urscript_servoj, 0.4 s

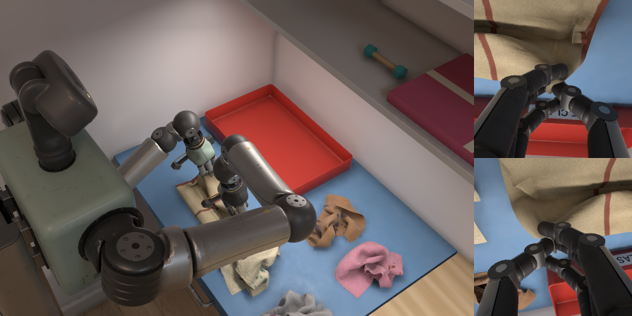R joints 78 13 -98 96 -71 -25 84, 504 34 89, 23 12 -97, 6 99 14, 0, tips 0 -8 144, 23 -7 143, 0 8 148, -23 -7 143. L joints 4 -6 5 114 -20 -103 -79, 518 210 86, 26 -2 -97, 4 100 -1, 0, tips 0 7 144, 23 7 143, 0 -9 149, -23 7 143. Torso joints 800. Base. Camera -92 -763 1349, 41 55 -73, 81 -59 1
servoj([1.3691, 0.2191, -1.7110, 1.6744, -1.2444, -0.4324, 1.4717]) # right
rq_move(255) # right
set_thumb([0.000, -0.008, 0.144]) # right
set_index([0.023, -0.007, 0.143]) # right
set_middle([0.000, 0.008, 0.148]) # right
set_ring([-0.023, -0.007, 0.143]) # right
servoj([0.0721, -0.1112, 0.0820, 1.9907, -0.3442, -1.8030, -1.3720]) # left
rq_move(255) # left
set_thumb([0.000, 0.007, 0.144]) # left
set_index([0.023, 0.007, 0.143]) # left
set_middle([0.000, -0.009, 0.149]) # left
set_ring([-0.023, 0.007, 0.143]) # left
set_torso([0.800])
set_base([0.000, 0.000, 0.0000])

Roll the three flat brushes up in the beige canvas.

servoj([1.3711, 0.2495, -1.7411, 1.8581, -1.2384, -0.5706, 1.6073]) # right
set_thumb([0.000, 0.005, 0.138]) # right
set_index([0.023, -0.007, 0.144]) # right
set_middle([0.000, -0.005, 0.143]) # right
set_ring([-0.023, -0.008, 0.143]) # right
servoj([-0.0672, -0.1198, 0.0842, 2.1497, -0.3583, -1.7310, -1.3735]) # left
set_thumb([0.000, -0.004, 0.138]) # left
set_middle([0.000, 0.006, 0.143]) # left
set_ring([-0.023, 0.008, 0.143]) # left
set_base([0.000, 0.000, -0.0004])
